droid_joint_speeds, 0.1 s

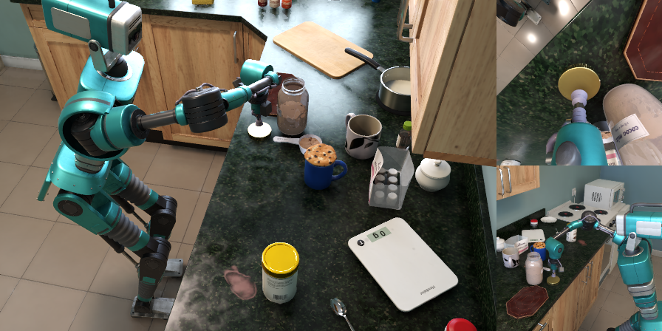R joints 135 10 -117 78 -67 72 -85, 461 30 39, 6 -1 -100, 57 82 2, 0. Torso joints 411. Camera 493 -1089 1012, -4 70 -72, 100 3 -3

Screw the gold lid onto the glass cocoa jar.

[-0.14, 0.00, -0.06, 0.02, -0.12, -0.14, 0.04, 1.00, 0.000]
